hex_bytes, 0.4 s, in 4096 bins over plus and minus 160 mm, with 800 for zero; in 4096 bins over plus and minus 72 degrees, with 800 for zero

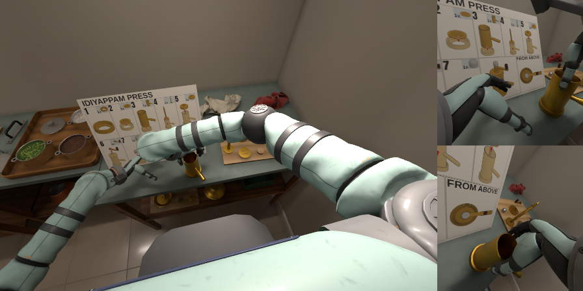R -103 551 316, 0 100 -1, 82 1 58, 64, tips 13 1 105, 20 78 105, 6 77 105. L -240 585 295, 76 64 9, 11 0 -99, 81, tips 13 7 104, 20 -86 105, 5 -86 105. Base. Head -13 54. Camera 662, 1 83 56, 100 -1 0

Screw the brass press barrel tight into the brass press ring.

7FD7FD8037FF7FF7E33F48008238018007D68008007D7800800800800800800800000800800800800800800800800800800800800800800
